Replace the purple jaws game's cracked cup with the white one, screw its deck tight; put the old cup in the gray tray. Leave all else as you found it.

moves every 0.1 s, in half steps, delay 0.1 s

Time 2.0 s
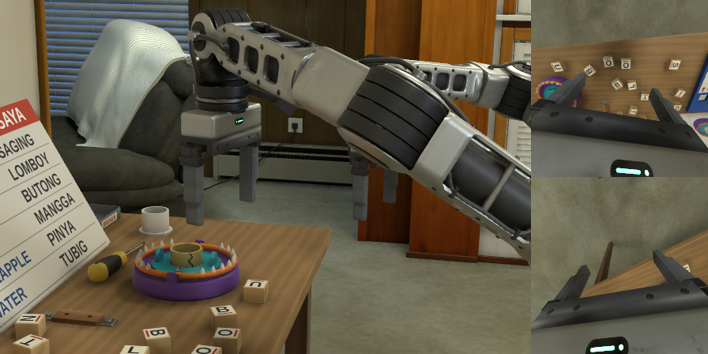C515 R545603585500600500450500413110e608559619 L487581508500600500450500413110e530540452

hold
R500496500 L500496500
R500482500e500482500 L500482500e500482500
R500466500e500464500 L500464500e500464500
R500454500e500456500 L500452500e500456500
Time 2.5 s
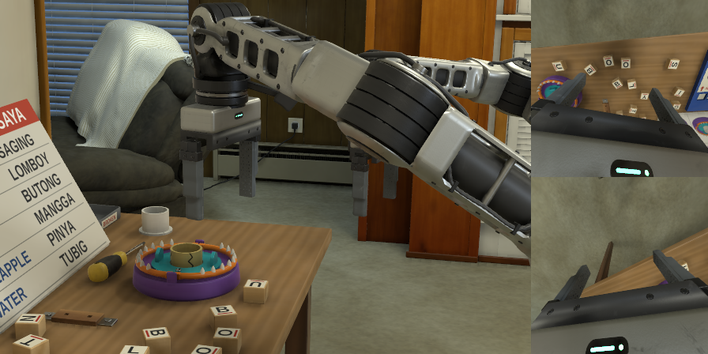C515 R545598585500600500450500413110e608555619 L487576508500600500450500413110e530536452

R500448500e499454498 L500448500e500456503
R500452500e499454498 L500454500e501456502
R500458500e500458500 L500458500e500458500
R500460500e500458500 L500460500e500458500
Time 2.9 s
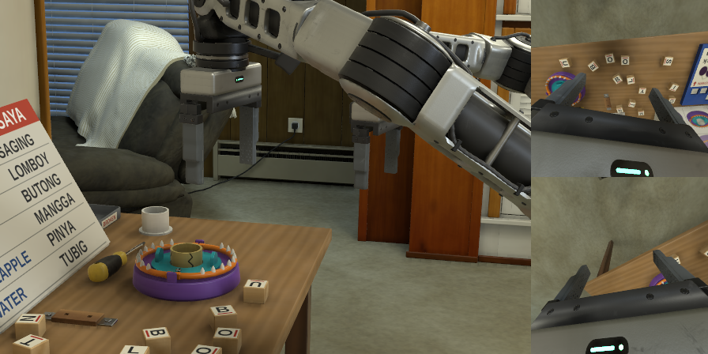C515 R545588585500600500450500413110e608545618 L487566508500600500450500413110e530527452

R500464500e500460500 L500464500e500460497
R500478500e500470503 L500478500e499468496
hold
R500500500
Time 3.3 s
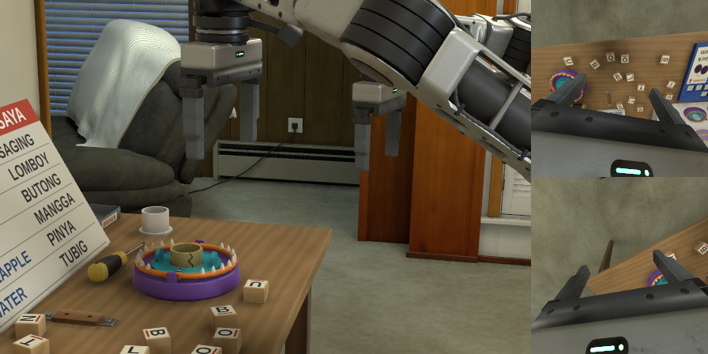C515 R545583585500600500450500413110e608538619 L487561508500600500450500413110e530520452

hold
hold
hold
B501500498
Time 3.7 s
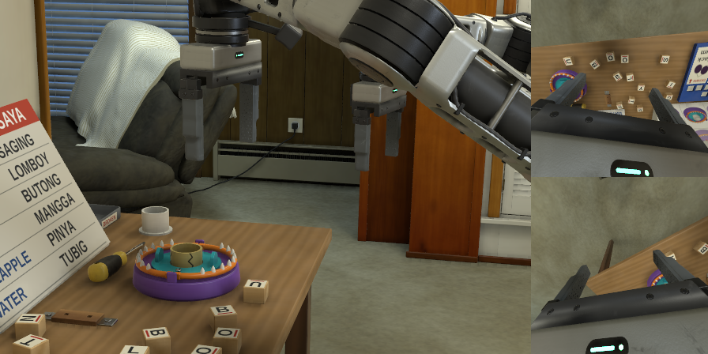C515 R545583585500600500450500413110e608539619 L487561508500600500450500413110e530520452

B503500491
B505500480
B509500469
R501500502 L500500503 B512499458
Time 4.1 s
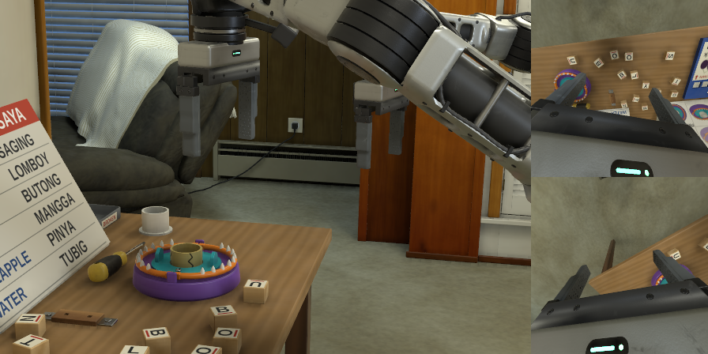C515 R547583591500600500445500416110e612539621 L485561517500600500445500416110e525520459

B515499449
B517499441
R501500502 L501500502 B518499435
B520499430
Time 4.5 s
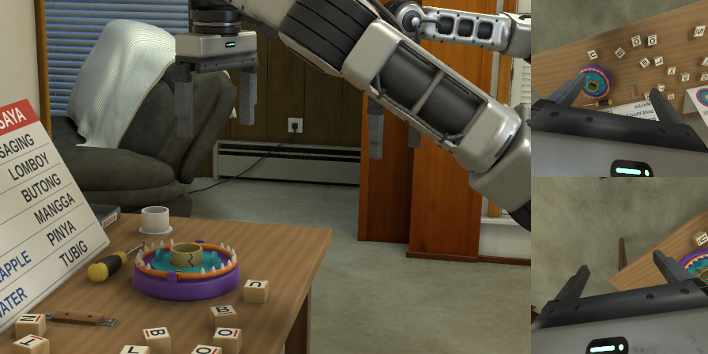C515 R558583608500600500431500427110e627539626 L483561547500600500431500427110e513520482

B521499426
B522498423
B522498423
L501498502 B521499424
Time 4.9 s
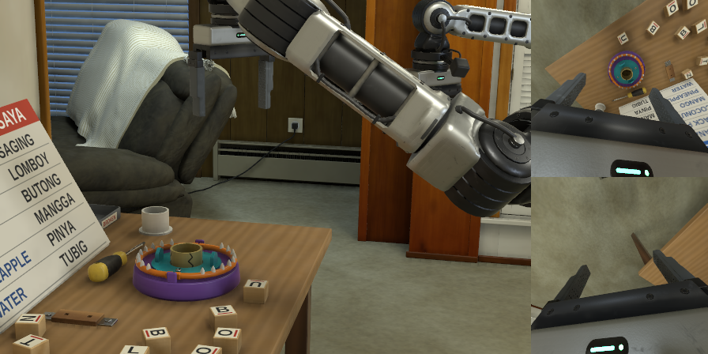C515 R576583628500600500416500445110e648539629 L490561585500600500416500445110e503520516

B520499427
B519499432
B518499438
L499500498 B516499445
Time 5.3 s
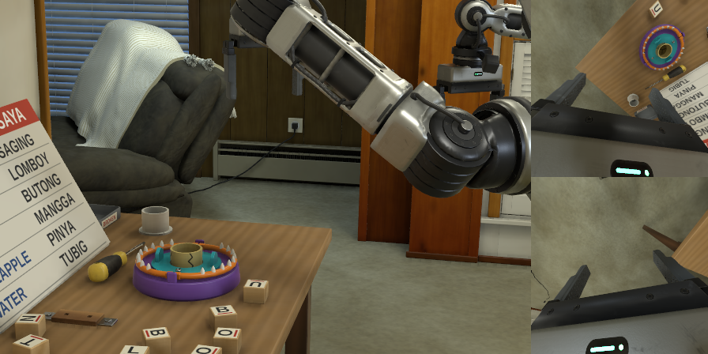C515 R596583641500600500407500464110e667539628 L503561618500600500407500464110e501520547

B513499453
B510499463
B508500474
R497500500 L497500497 B505500485
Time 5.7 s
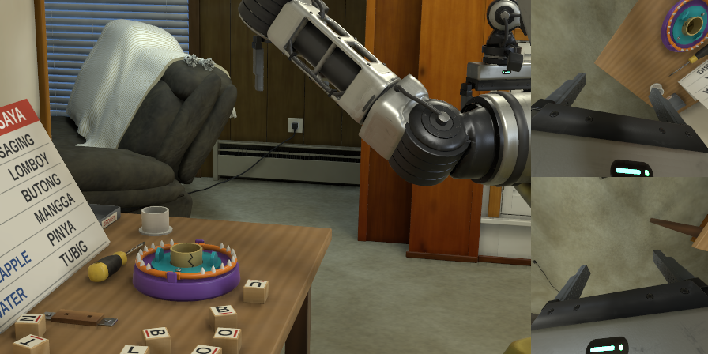C515 R609583647500600500403500476110e677539625 L514561636500600500403500476110e503520565

B503500496
B509500510
B522501526
R497502503 L497502503 B536502542
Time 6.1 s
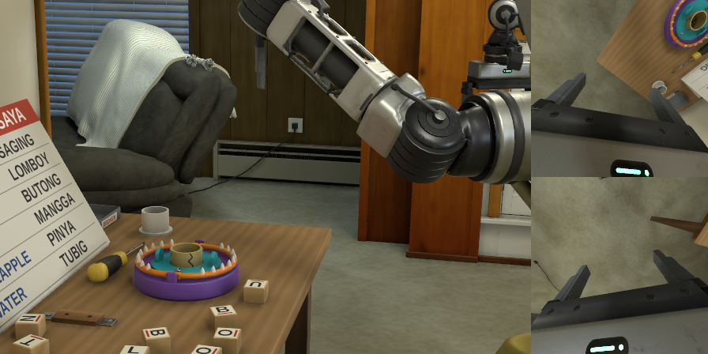C515 R602583653500600500404500471110e673539632 L507561637500600500404500471110e501520566

R495502504 L494504502 B547502554
R496500501 B554503563
B558503568
B558504568
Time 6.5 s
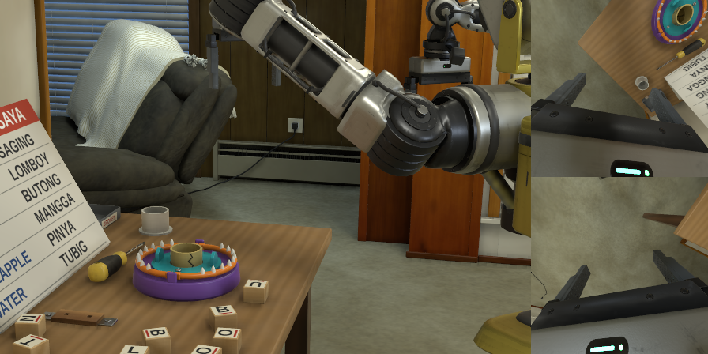C515 R574583670500600500410500456110e645539663 L483561637500600500411500455110e488520567

B555503564
B548503556
B538502545
B526501531
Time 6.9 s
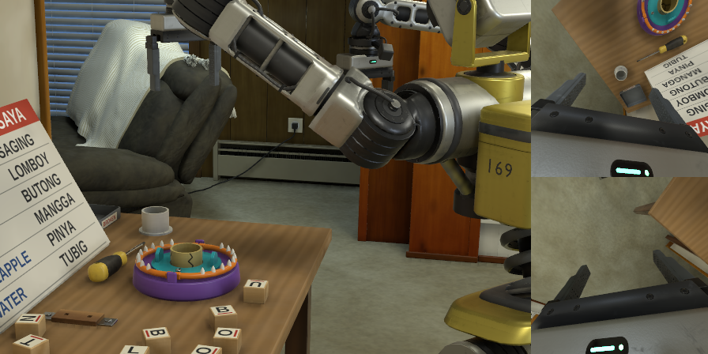C515 R543583682500600500420500441110e615539688 L459561634500600500420500440110e477520565

R503498497 B512500515
R506498501 L504498502 B502500507
R504498499 B499500510
B499500520
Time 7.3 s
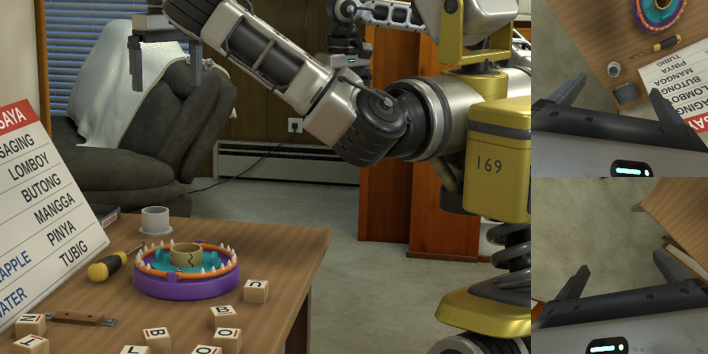C515 R537583682500600500423500437110e608539691 L455561631500600500423500437110e476520564

L497502497 B500500531
R499500498 B501500541
B501500550
B500500558
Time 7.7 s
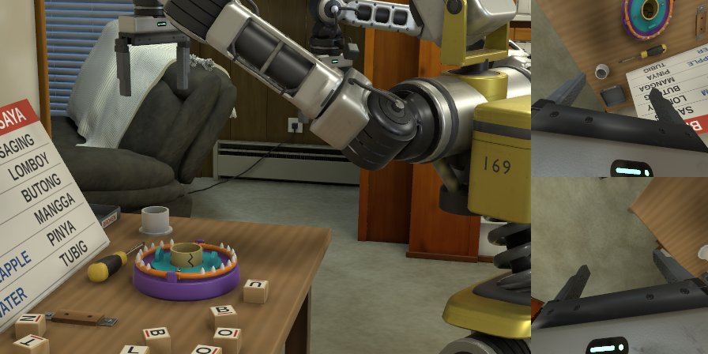C515 R523583674500600500432500427110e595539693 L449561612500600500432500427110e478520550

B500500564
R499500498 B500500569
L499500498 B500500573
B500500576
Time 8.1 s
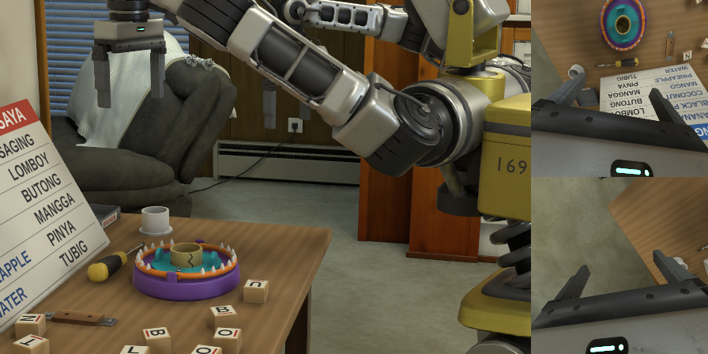C515 R506583660500600500447500415110e570539691 L445561585500600500447500415110e486520527

B500500578
B500500579
B500500577
B500500575
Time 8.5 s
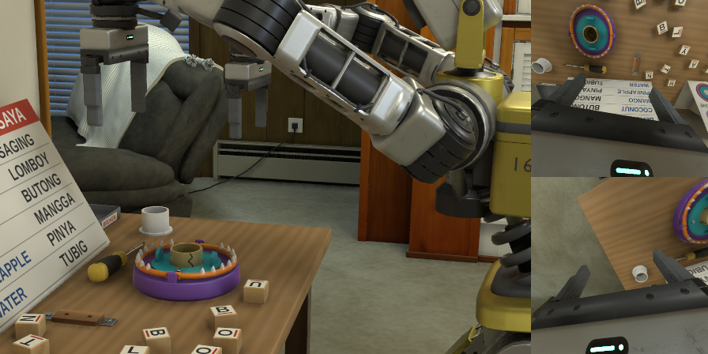C515 R488583638500600500468500405110e543539684 L447561551500600500469500405110e501520505

B500500571
B500500566
B500500560
B500500553
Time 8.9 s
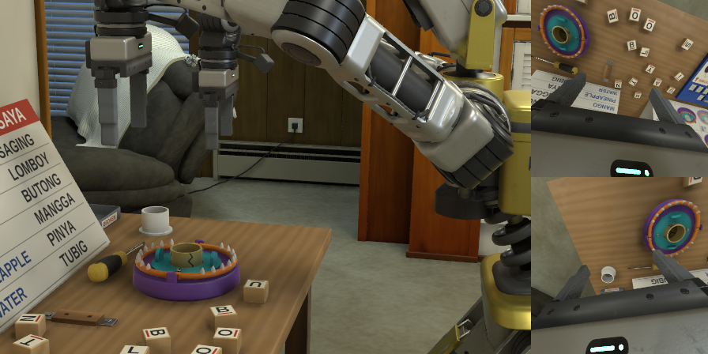C515 R477583614500600500491500400110e522539672 L457561520500600500491500400110e518520488

B500500545
L500500503 B500500536
R501500502 B500500526
B500500516
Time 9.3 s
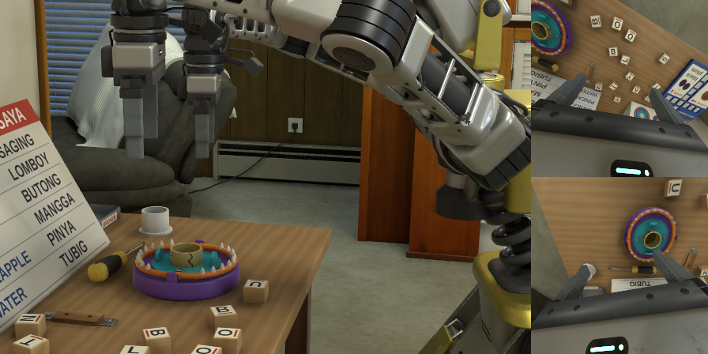C515 R474583604500600500500500400110e512539664 L463561508500600500500500400110e529520481

R500500503 L498500504
hold
R500500503
hold
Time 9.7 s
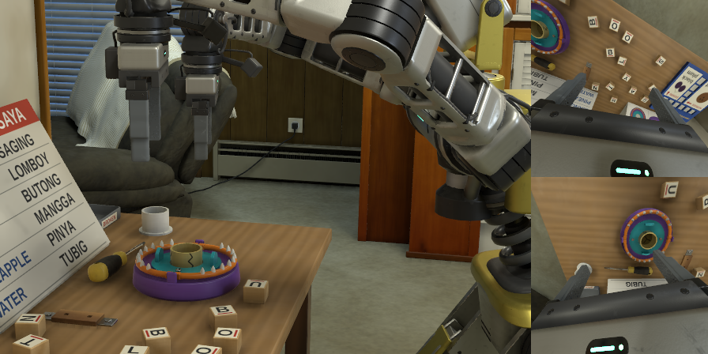C515 R474583603500600500501500400110e511539664 L463561507500600500501500400110e529520481

L500500497
hold
hold
hold
R488510495500522503460 L502496512507500499460
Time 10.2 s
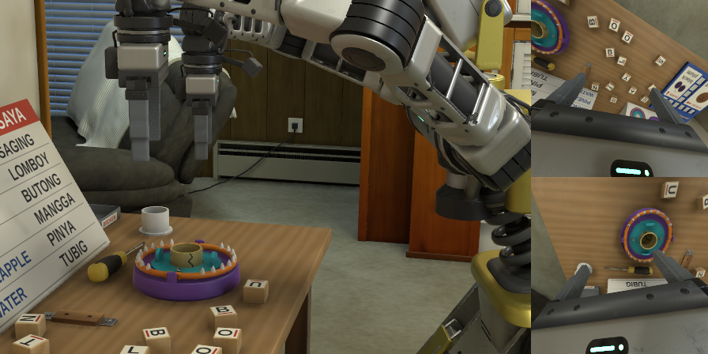C515 R474583603500600500501500400110e511539664 L464561507500600500501500400110e529520481

R473520489501546504460 L503492526516500500460
R458530483501568507460 L505490537524500501460
R447538479500584510469 L505486547528500500477
R441542479498592510500 L506484552531500500500
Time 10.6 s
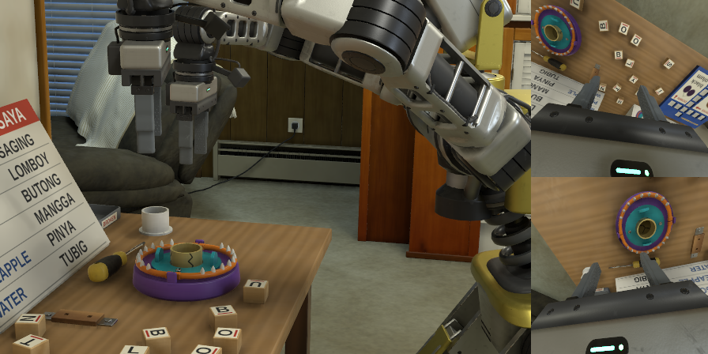C515 R465589599495600502454499411044e508540658 L465559515500599516501516401052e529522479

R441542479495594512500 L506484552533500502500
R442542478493594514500 L506484552533500502500e504508489
R442540478493592514500e487510456 L506482552533500499500e502508490
R441542479490592513500e487512453 L508482553533500499500e501512489
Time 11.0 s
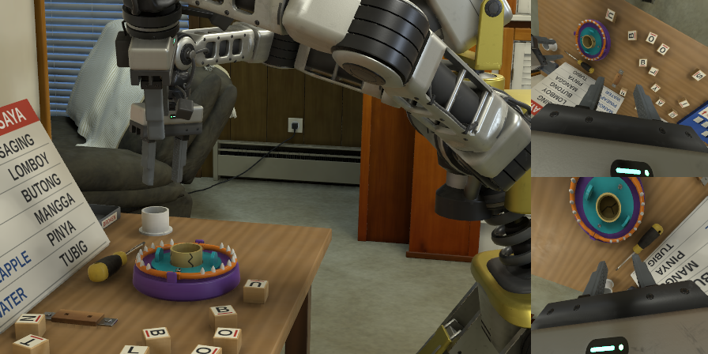C515 R454597595489599503411492455044e504543649 L466555525499593537501537407052e530524477

R441546479489592515500 L506482552533500502500e501514486
R445560483490580513500 L505480550533500502500
R453570487492562512500 L505480547531500500500
R469564494495536507500 L505486537523500499500e495524488
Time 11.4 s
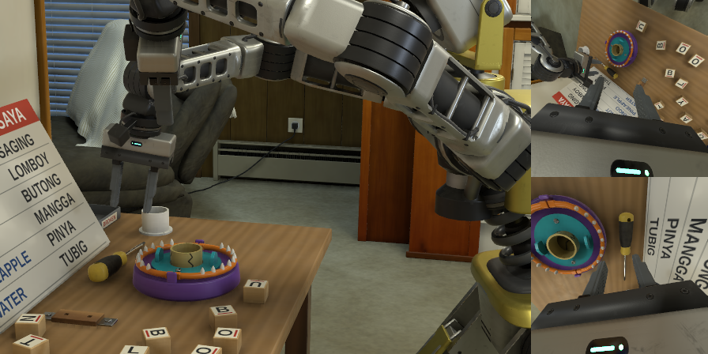C515 R441611591482598506404481523044e501550639 L467551537499579561501561421052e530528474

R484548500 L505490525516500500500e497520490
R494526502 L502494512508500501500e498512494
hold
L500500500
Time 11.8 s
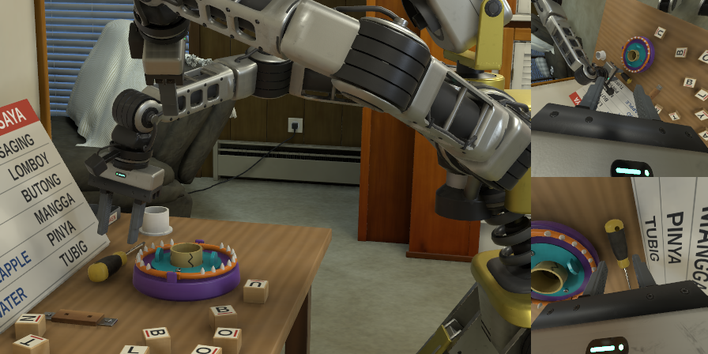C515 R439618591481598506406480528044e501553637 L468549541499575566501566425052e529530473

hold
R499502498
R493516495
R490534490500498500500
R488542492
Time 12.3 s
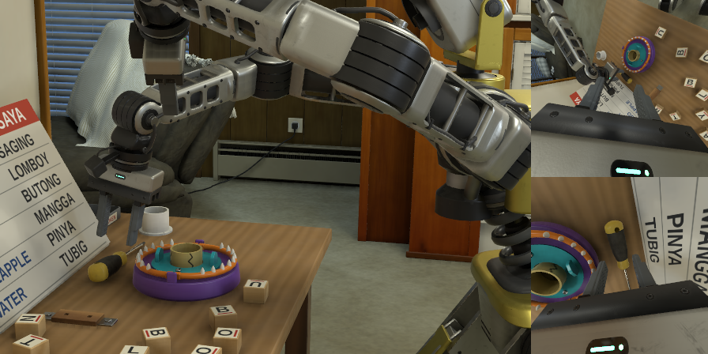C515 R438620590481598506406480528044e500556635 L468549541499575566501566425052e529530473

R488542495500498500500
R490538498
R493532501
R496518501
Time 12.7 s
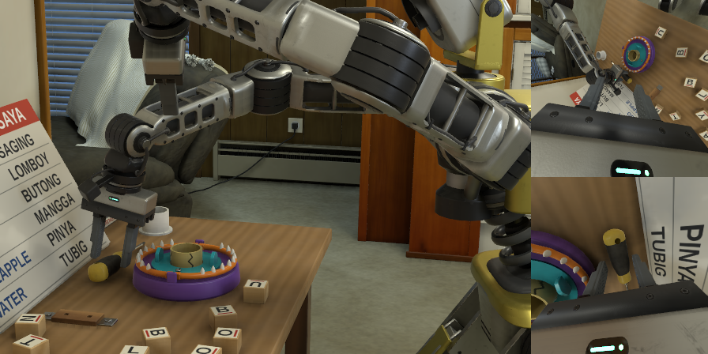C515 R435629589481598505406480526044e500561632 L468549541499575566501566425052e529530473

hold
hold
R500500500500500500460
R500500500500500500460
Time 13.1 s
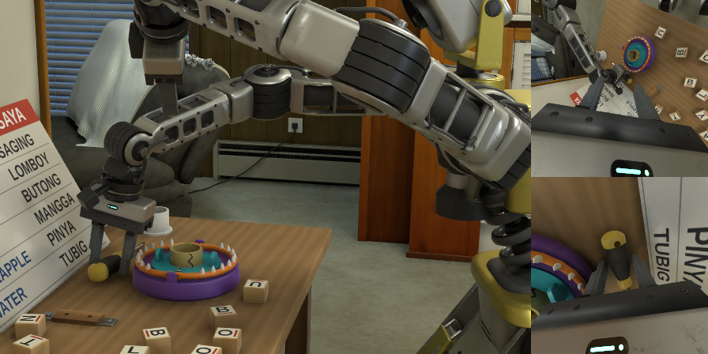C515 R435630590481598505406480526033e500562632 L468549541499575566501566425052e529530473

R500500500500500500467
hold
R500500500
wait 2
R506474498 L501502504
R510446497 L499504508
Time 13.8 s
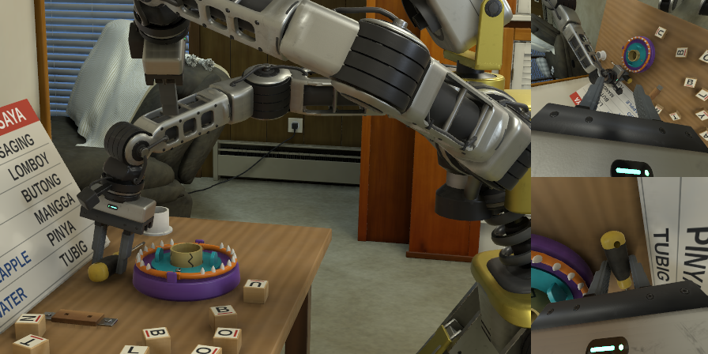C515 R435630589481598505406480526033e500561632 L468549541499575566501566425052e529530473

R515420496 L500506513e493510501
R522404495497498500500 L500508516e488514502
R529402489490494498500 L500510518
R537414482481490495500 L501508523
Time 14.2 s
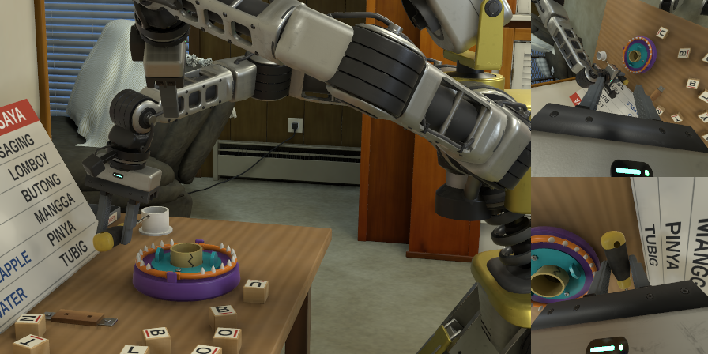C515 R440609588481598501405481525033e501550638 L468551544499575566501566425052e528532473

R539430478472488495500 L500510528
R539444475468486493500 L499512530
R541452474466484494500 L499514530
R541452474466484494500 L499514530
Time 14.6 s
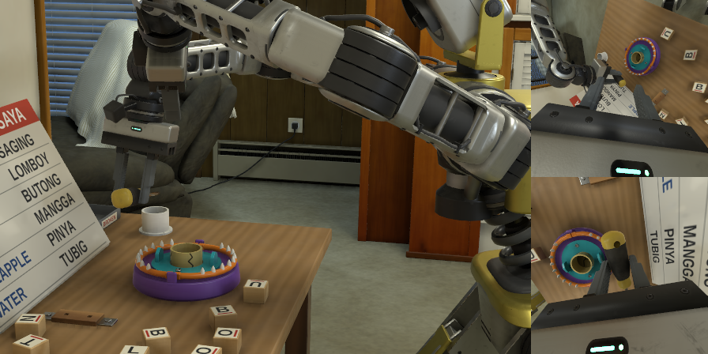C515 R448597583485597481402489519033e504546650 L468553550499575566501566425052e525533475

R541450477466486494500 L501514530
R541450477465486495500 L500512528
R541450477466486497500 L500510526
R539450475466486497500 L501510523
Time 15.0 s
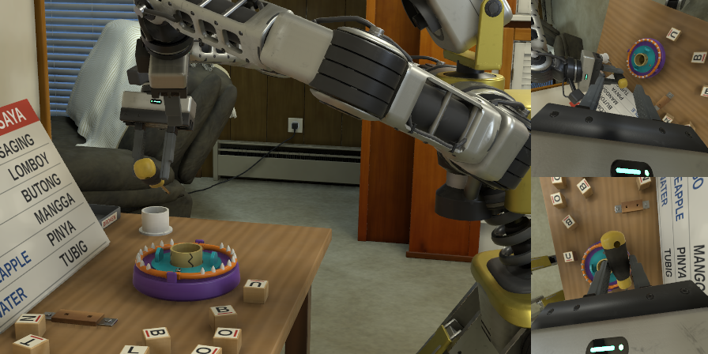C515 R458584577493587452400496509033e506548659 L468556557499575566501566425052e523533477

R539448475466486497500 L500508518
R539450478467486498500 L499506514e496494508
R533460483473490499500 L500504510e499494506
R524472488480492498500 L501502507e498498504
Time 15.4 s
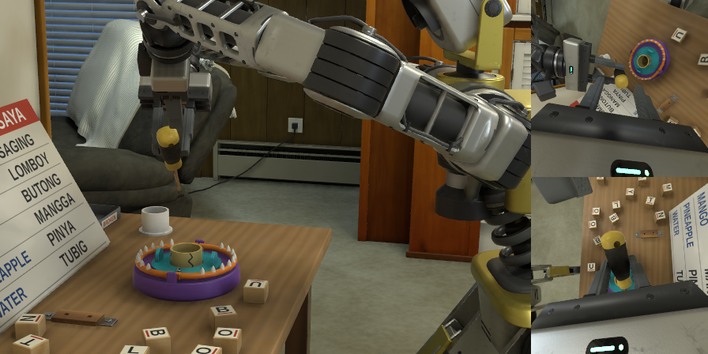C515 R465575573499575434400499501033e508552666 L468558560499575566501566425052e522532479

R511484494 Le498500501
R503496497
hold
hold
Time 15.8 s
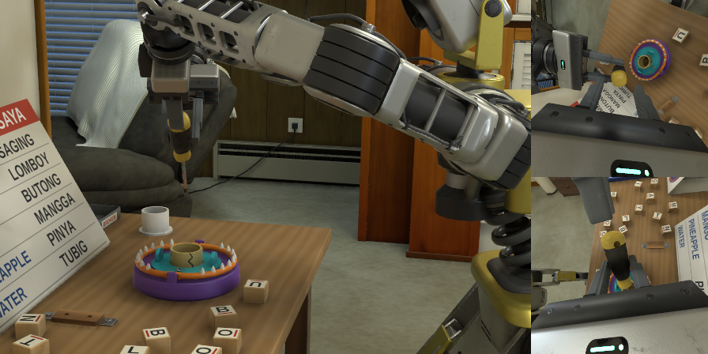C515 R468572571501571429400499498033e509553666 L468558561499575566501566425052e522532479

L498520517502502499500
L500538534
L500546541500500500500
L500544541
